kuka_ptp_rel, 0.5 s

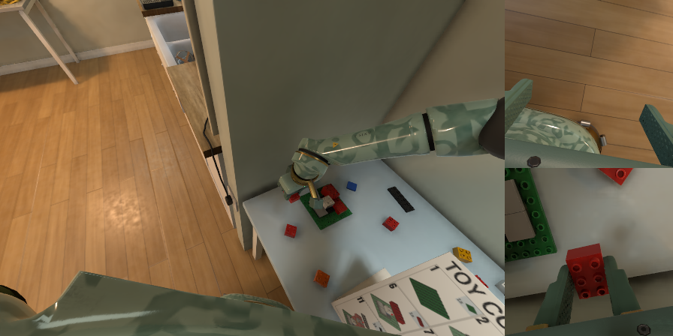R joints 98 14 -129 94 -113 56 -147, 456 -62 815, 9 6 -99, -60 80 0, 31. L joints -37 2 -1 74 -10 -52 -21, -59 315 512, -20 30 -93, 84 55 0, 110. Torso joints 336. Base. Camera 139 12 1362, 58 10 -81, 16 -99 0

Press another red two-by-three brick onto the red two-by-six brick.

R: PTP_REL {A1 4.80, A2 17.61, A3 -5.79, A4 7.36, A5 0.12, A6 -3.93, A7 -8.58}
R: GRIP(22.9)
L: PTP_REL {A1 0.03, A2 0.05, A3 -0.01, A4 -0.05, A5 0.08, A6 0.04, A7 -0.05}
